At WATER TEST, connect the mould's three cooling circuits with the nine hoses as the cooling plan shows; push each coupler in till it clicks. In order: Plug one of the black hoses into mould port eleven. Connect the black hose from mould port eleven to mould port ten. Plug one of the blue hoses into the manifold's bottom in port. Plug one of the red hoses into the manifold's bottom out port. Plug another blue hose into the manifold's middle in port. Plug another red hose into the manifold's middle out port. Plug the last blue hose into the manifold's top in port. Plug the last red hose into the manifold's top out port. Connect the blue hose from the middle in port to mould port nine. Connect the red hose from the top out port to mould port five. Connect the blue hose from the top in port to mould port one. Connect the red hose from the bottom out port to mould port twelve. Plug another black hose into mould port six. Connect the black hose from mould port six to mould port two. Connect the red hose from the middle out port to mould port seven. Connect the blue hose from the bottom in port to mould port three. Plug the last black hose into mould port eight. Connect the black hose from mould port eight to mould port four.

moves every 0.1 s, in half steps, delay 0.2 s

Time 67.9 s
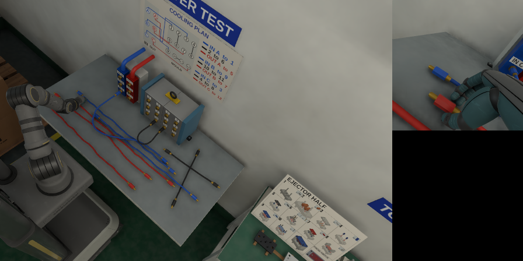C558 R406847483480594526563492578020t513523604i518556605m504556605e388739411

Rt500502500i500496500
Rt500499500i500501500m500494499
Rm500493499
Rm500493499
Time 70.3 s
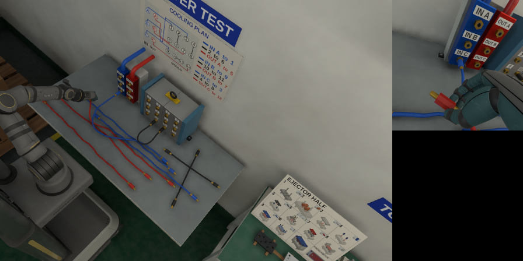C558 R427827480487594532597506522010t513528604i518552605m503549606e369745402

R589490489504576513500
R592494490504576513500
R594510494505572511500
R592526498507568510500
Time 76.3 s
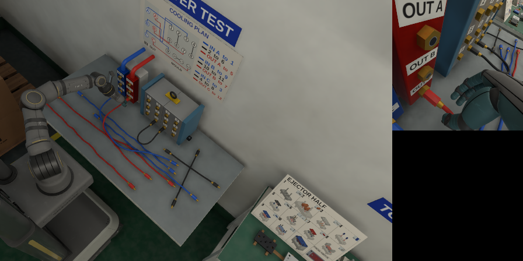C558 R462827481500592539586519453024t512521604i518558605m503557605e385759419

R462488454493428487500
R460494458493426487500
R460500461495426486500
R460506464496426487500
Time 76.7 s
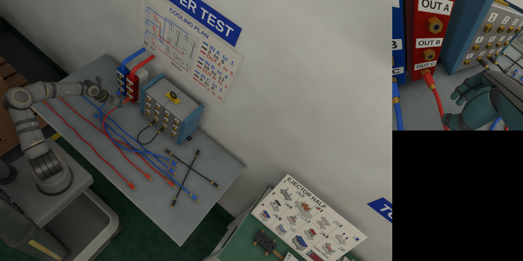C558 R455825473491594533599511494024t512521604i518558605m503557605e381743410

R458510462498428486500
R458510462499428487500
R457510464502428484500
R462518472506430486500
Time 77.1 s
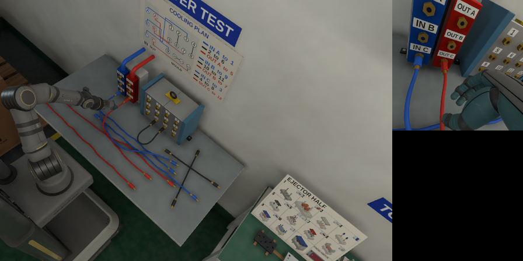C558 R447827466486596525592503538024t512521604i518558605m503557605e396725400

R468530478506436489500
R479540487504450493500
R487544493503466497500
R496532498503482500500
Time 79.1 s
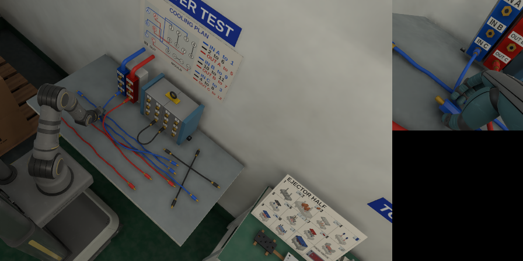C558 R434846467483596523562492578025t513521604i518558605m504558604e417731408

R519508485
Rm498499502
Rt500501501i499499500
hold
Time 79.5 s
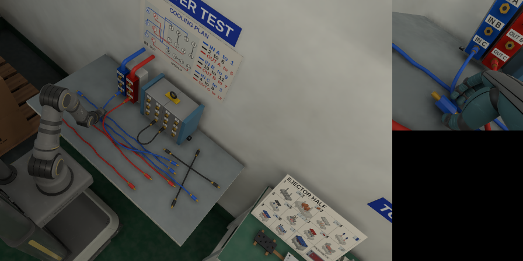C558 R435847465483596522562493578025t513520604i519559605m503558605e418731408

Ri498498500
Rt500502500
Rm500500499
R509492495t500502499i497498499
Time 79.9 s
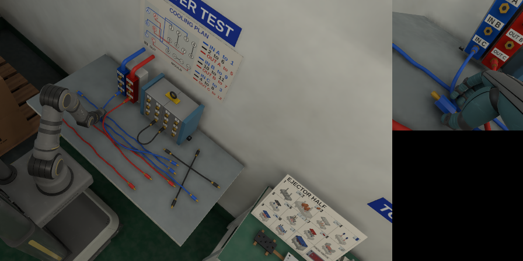C558 R435847465483596523562492578025t513520605i519558606m503557606e418731408

R509470492499504501500
R512450489499514501500i497497499
R512440483500526500500
R515450478500530500500t500499500i501500500
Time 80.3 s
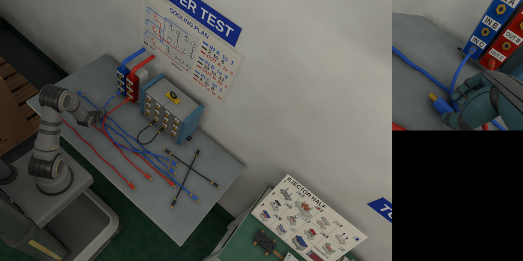C558 R437842464483596522564493577022t513522604i516557605m503558605e418728405

R516468474500524500500
R515484478499514501500
R510494488i501501500
hold
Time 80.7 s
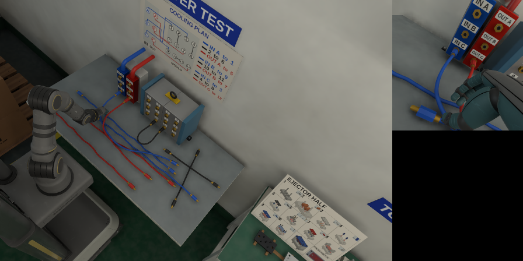C558 R439836460487596525574493566023t513521604i517557605m503558605e413723399

hold
hold
R486508514500488500500
R471518528500476500500
R465528533500468500500
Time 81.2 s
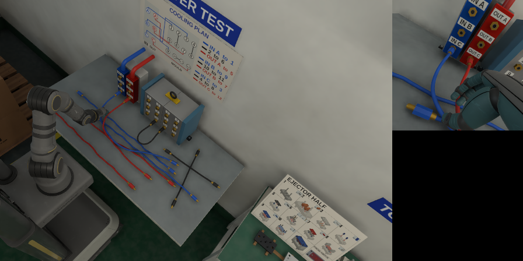C558 R439836460486596524574494567023t513521604i518557605m503558605e413723399

R471536528500468500500e515528536
R483538517500478500500e513530534
R491538505500488500500e508528531
R499532501
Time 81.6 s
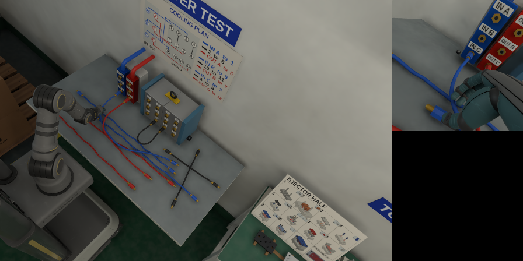C558 R433842465482596521561494579023t513521604i518557605m503558605e416727405

R503528497m501500500
R507518496
R510512490
R514510486m500499501
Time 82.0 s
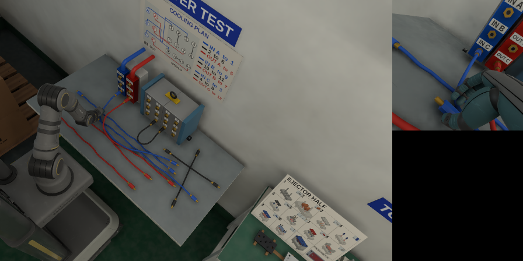C558 R433846466482596521559493580024t513521604i518557605m504558604e417730408

R517510486499500501500m499499501
R517508486t499501500
Rm497498501
hold
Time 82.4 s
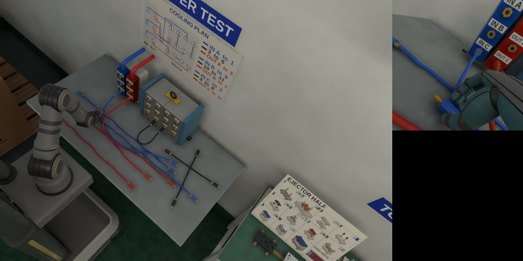C558 R434846465482596522558492581025t513520605i518557605m506558605e419730408

Rm496498501
R504506496
Rt499502500
Ri500500501
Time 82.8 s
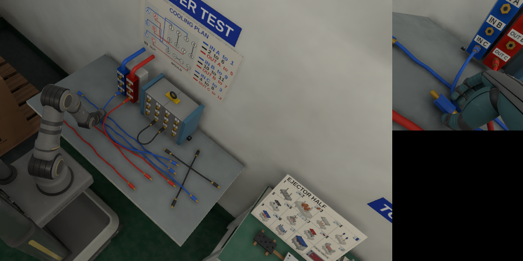C558 R435847464482596522559493581024t513520605i518557605m502558606e419731408

Ri499500501
Rm501498499
R503502494
R502502493
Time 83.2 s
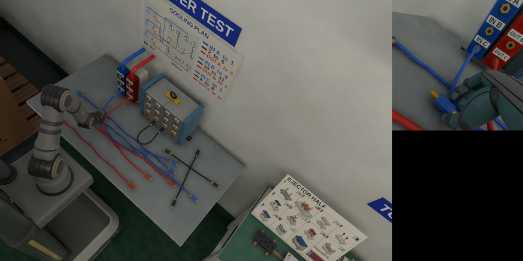C558 R435847464482596522559493581024t512521605i518557606m502558606e419731408

R502502493m501498499
R502502493t500501499
Rm502497498
Ri499499499
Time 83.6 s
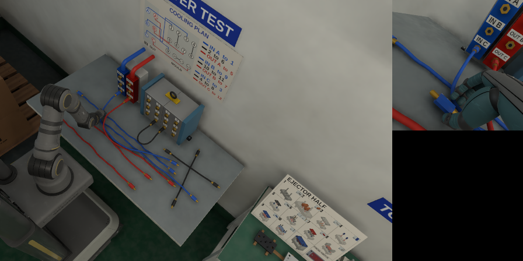C558 R435847463482596522559493581024t512522605i518558606m503559606e419730408

Rm501496498
Rm501495498
Rt501501500i499498499
R502500496t501499500i499497500m500495499
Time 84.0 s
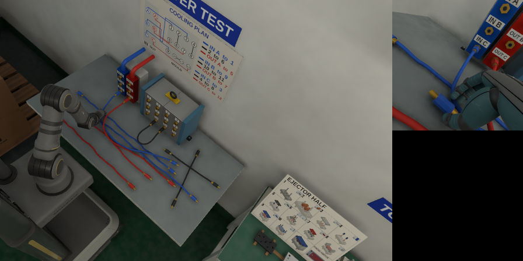C558 R435847463482596522559493581025t512521604i518559605m504559605e419730408

Rt500499500i499495500m500495500
Ri500496500
Ri500494500m500494500
Rt500499500i500493499m500493499
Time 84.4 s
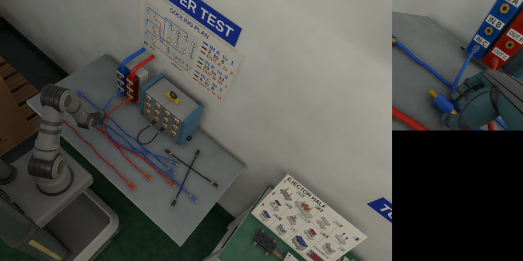C558 R435847463482596522559493581025t513520604i518558606m504558606e419730408

Rm500492499
Ri499492499m500498498
hold
Ri500496500
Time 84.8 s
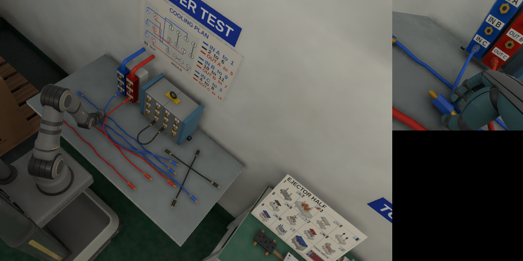C558 R435847463482596521559493581022t513519604i518551605m504556607e419730408

Ri500496500m500498499
Ri500496500m500499499
Ri500495500
Rt500506499i500497499m500497499
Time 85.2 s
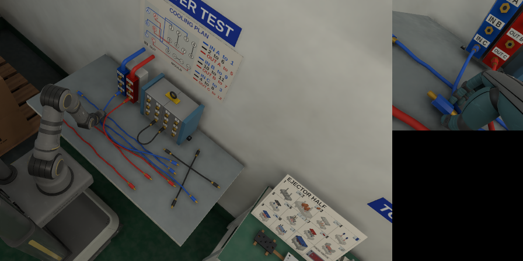C558 R435847463482596521559493581021t513518604i518547605m503558606e419730408

Rt501514497i499493496m500494498
Rt502522494i499488494m500491498
Rt502522494i499487494
Rm500492498
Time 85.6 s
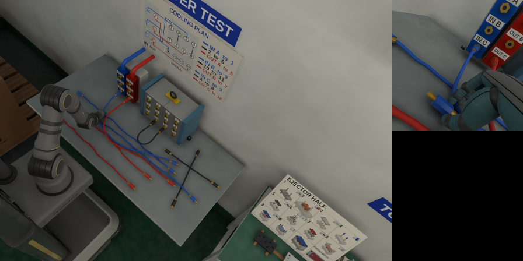C558 R435847463482596521559493581018t513521604i518546605m503557605e419730408

Rt502521493i498486494m500492497
Rt502521493i498485494m500491497
Rt502522493
Rt502521493i500484493
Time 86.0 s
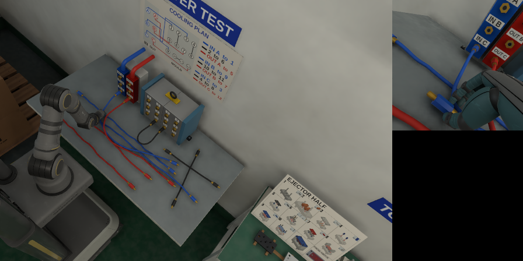C558 R435847463482596521559493581016t513523604i517547606m503556605e419730407

hold
hold
Rt503522493
Rt503517495i494491496m501493498
